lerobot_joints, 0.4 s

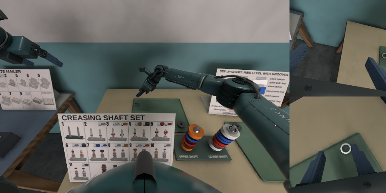R joints 83 15 -92 61 -73 52 -36, 607 34 960, 16 58 -80, 96 -28 -1, 48. L joints 129 77 -104 105 -93 77 28, 502 409 1197, 61 0 -79, 0 -100 0, 110. Torso joints 425. Base. Head 0 41. Camera 113 0 1361, 75 0 -66, 0 -100 0
{"right_j1.pos": 83.1, "right_j2.pos": 14.6, "right_j3.pos": -92.2, "right_j4.pos": 60.5, "right_j5.pos": -73.0, "right_j6.pos": 51.7, "right_j7.pos": -35.7, "right_grip.pos": 44, "left_j1.pos": 128.5, "left_j2.pos": 77.4, "left_j3.pos": -103.9, "left_j4.pos": 104.8, "left_j5.pos": -93.4, "left_j6.pos": 77.1, "left_j7.pos": 27.6, "left_grip.pos": 100, "t1.pos": 425.2, "forward.pos": 0.0, "left.pos": 0.0, "turn_left.pos": 0.0, "pan.pos": 0.0, "tilt.pos": 41.3}

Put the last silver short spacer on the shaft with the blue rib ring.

{"right_j1.pos": 78.8, "right_j2.pos": 5.3, "right_j3.pos": -93.1, "right_j4.pos": 46.2, "right_j5.pos": -74.4, "right_j6.pos": 48.7, "right_j7.pos": -37.7, "right_grip.pos": 44, "left_j1.pos": 128.5, "left_j2.pos": 77.4, "left_j3.pos": -103.9, "left_j4.pos": 104.8, "left_j5.pos": -93.3, "left_j6.pos": 77.1, "left_j7.pos": 27.5, "left_grip.pos": 100, "t1.pos": 425.3, "forward.pos": 0.0, "left.pos": 0.0, "turn_left.pos": 0.0, "pan.pos": 0.0, "tilt.pos": 41.3}
